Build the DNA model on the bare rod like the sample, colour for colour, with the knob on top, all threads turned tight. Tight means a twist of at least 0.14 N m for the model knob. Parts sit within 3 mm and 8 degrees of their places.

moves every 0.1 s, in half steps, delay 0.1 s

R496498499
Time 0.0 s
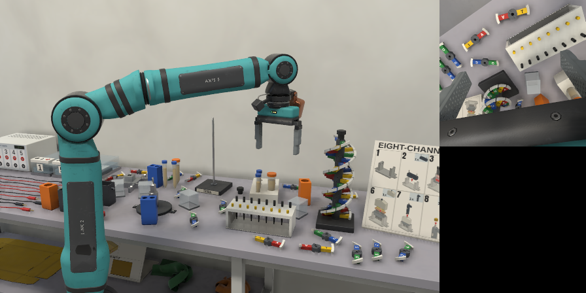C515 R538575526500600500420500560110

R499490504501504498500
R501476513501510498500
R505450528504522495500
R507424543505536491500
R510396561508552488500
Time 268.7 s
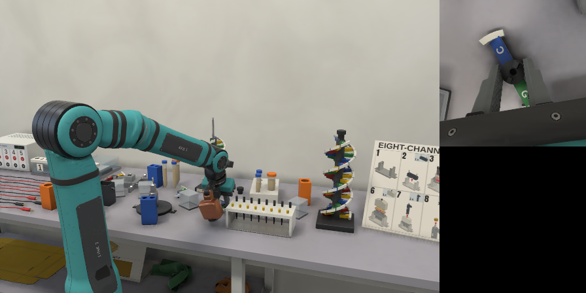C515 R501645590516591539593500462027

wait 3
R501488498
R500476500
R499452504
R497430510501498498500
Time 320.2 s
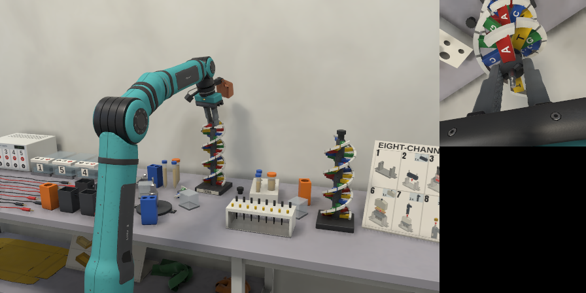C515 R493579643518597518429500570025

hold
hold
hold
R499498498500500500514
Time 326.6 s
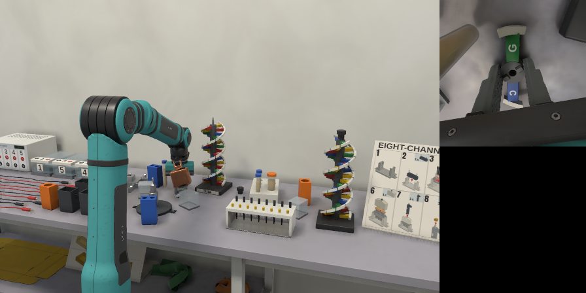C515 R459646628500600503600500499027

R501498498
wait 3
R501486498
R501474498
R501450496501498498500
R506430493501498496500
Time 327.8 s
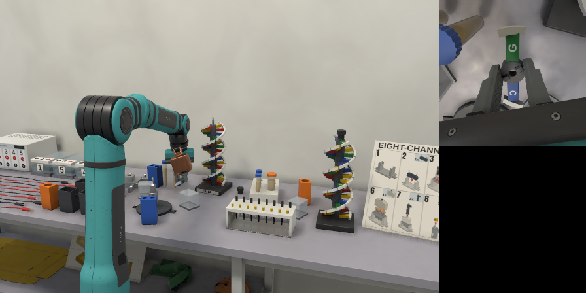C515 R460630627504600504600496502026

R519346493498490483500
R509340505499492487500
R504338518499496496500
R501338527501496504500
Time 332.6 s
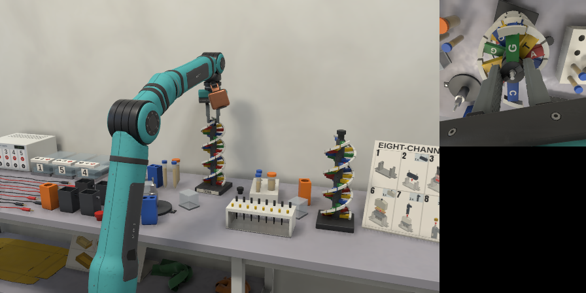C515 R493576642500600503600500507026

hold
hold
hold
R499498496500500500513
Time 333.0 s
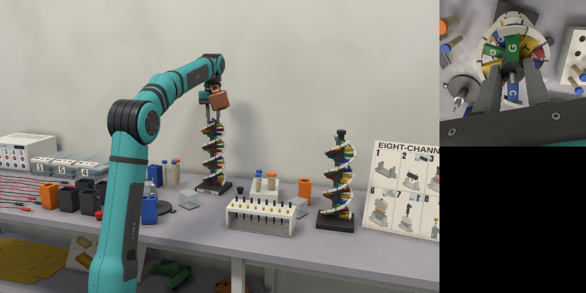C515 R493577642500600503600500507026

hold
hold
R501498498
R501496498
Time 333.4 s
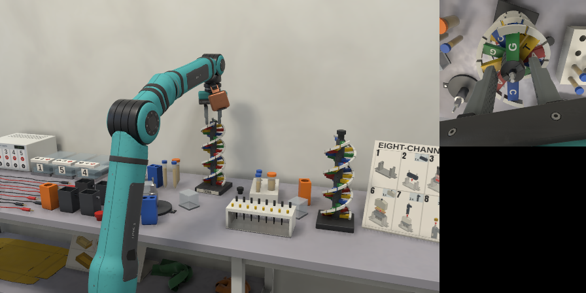C515 R493577642500600503600500507039

R501486498
R501472496
R505452491
R512434480502504501500
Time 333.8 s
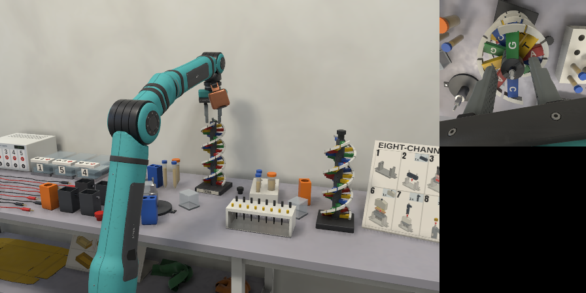C515 R493575642500600503600500507039

R529428462504508501500
R549432443506512502504
R572460424506518500500
R589492417506522500504
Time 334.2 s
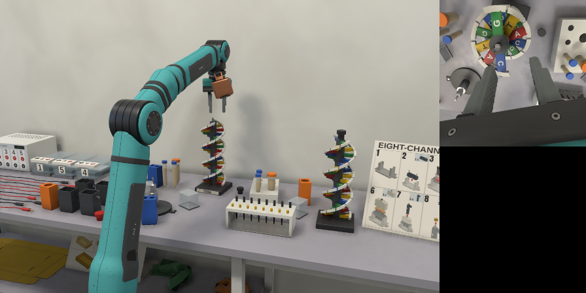C515 R500563633500600506600500501043

R594536420504526501500
R588570435503526503500
R571602453498526506500
R552624471496524507500
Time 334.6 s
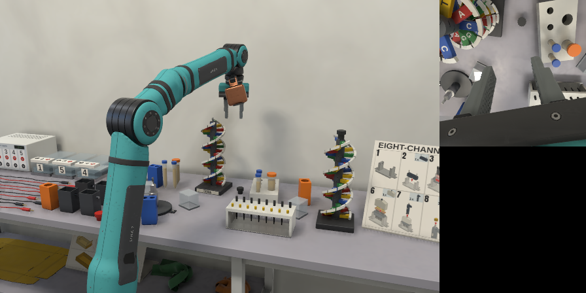C515 R514570622499600508599502487045

R533638486495522511500
R517646498495520511500
R505648505495516509500
R495648511494514507500
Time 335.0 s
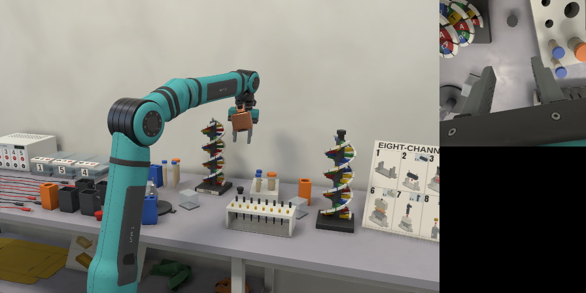C515 R520598620493600506596508473045

R491642518493508502500
R492634523493504496500
R497616526494500490500
R499594525495498488500
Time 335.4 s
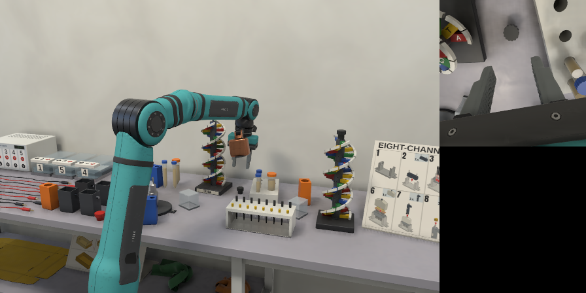C515 R519623624494600502595506469045

R501562521497498489500
R502538515498498491500
R502516507
hold
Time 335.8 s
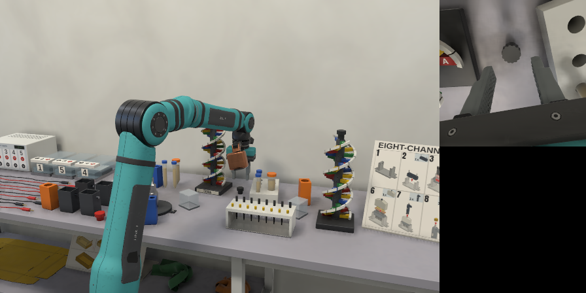C515 R520632627499600500595501470045

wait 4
R498498499
R496498499
hold
hold
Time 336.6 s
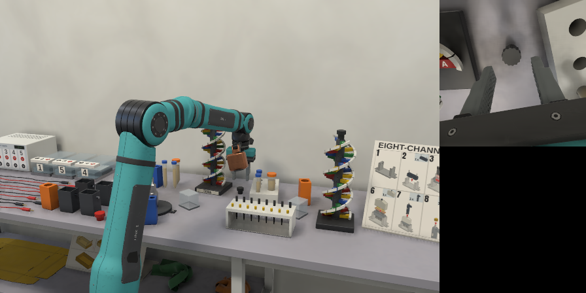C515 R520632628500600500595500470045

hold
R500504500
R498514499
R498530501
R496542501
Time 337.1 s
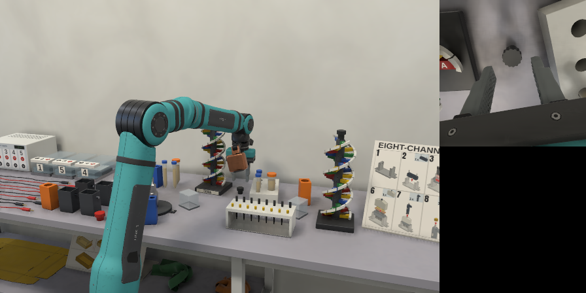C515 R519634628500600500595500470045

R498548501
R498546499
R498536499
R498524499
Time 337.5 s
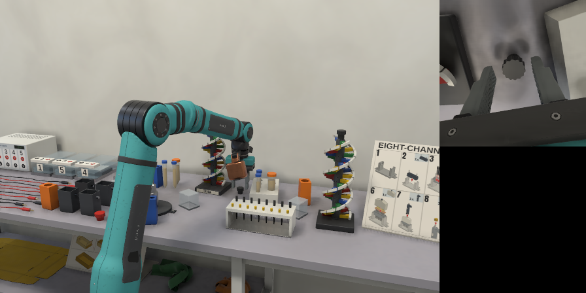C515 R519642628500600500595500470045

hold
hold
R499498498
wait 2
R501498498500500500460
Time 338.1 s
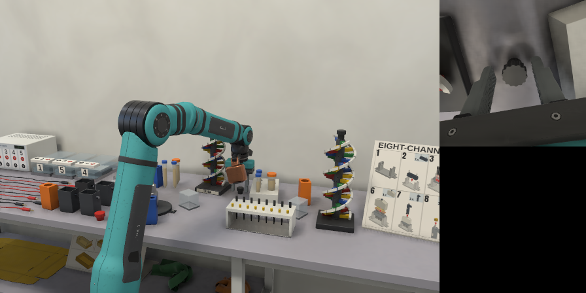C515 R519645628500600500595500470045

R501498498500500500460
R501498498500500500463
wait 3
R501488498
R501476498
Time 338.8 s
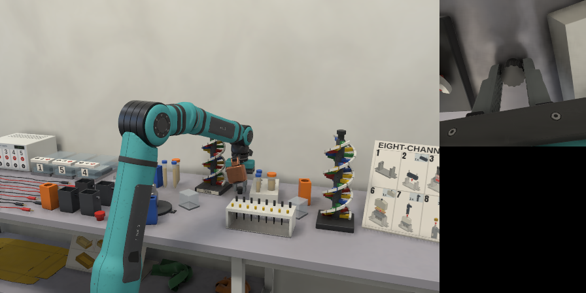C515 R519645628500600500595500470026

R499452498
R499432496500498500500
R499412489501492502500
R500400484505484505500
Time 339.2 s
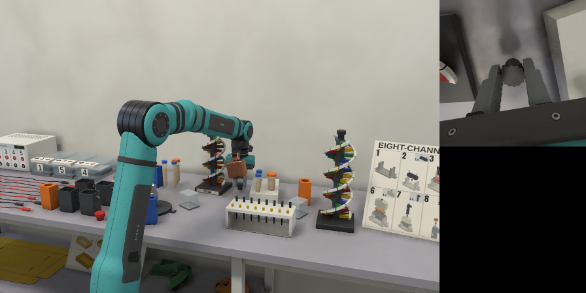C515 R519638628500600500596500470026

R502388476507472506500
R505380472507458506500
R509374474506442502500
R514370481507428496500
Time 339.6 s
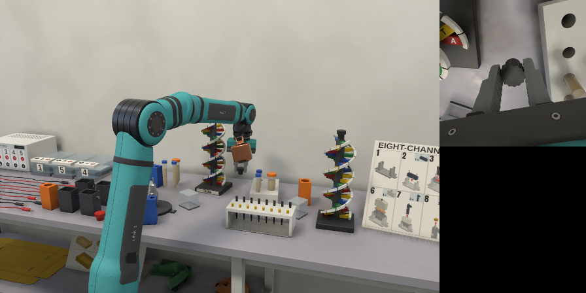C515 R519620625496600503599504485026

R512368493505418489500
R509372505504412486500
R508378515500410484500
R506384522498408483500
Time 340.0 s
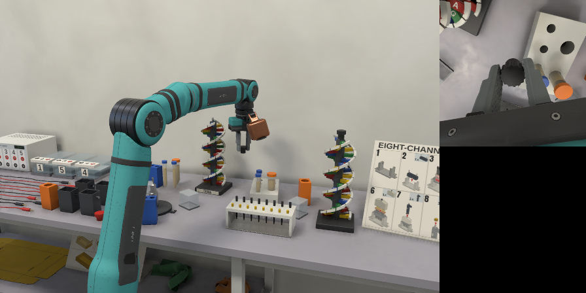C515 R522595623500600505592499538026

R503386528499408481500
R497392532498408483500
R484398537497408487500
R466406542494408490500
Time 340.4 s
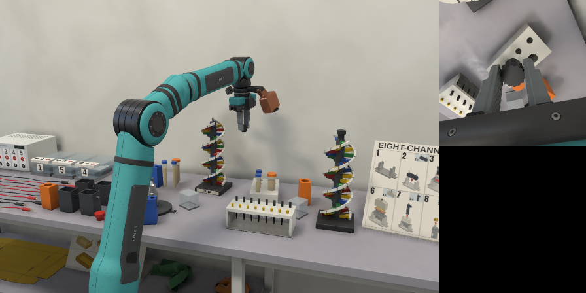C515 R523577627507600505563492577026

R434420546495412495500
R408438548494418500500
R386464544492428506500
R382486538489438509500
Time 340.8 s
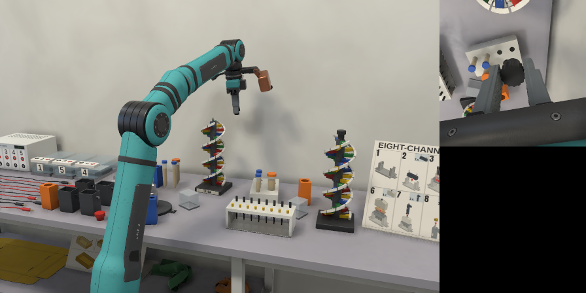C515 R511562636507600505508494600026

R396512530489452511500
R422526520491468510500
R454532508494482507500
R479526502
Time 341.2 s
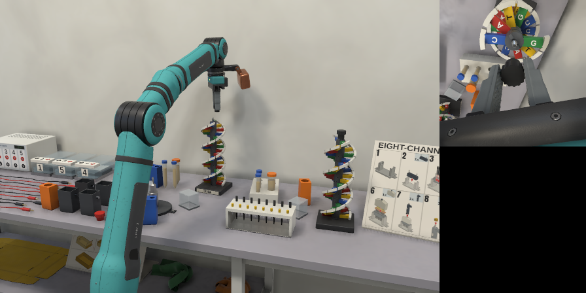C515 R495563641501600501481500598026

hold
hold
hold
hold
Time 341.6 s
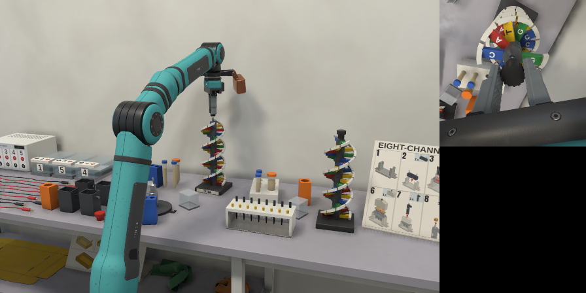C515 R493567642500600500478500598026

hold
hold
R501498496
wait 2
R499500496
R499504496
R499508496
R501510496
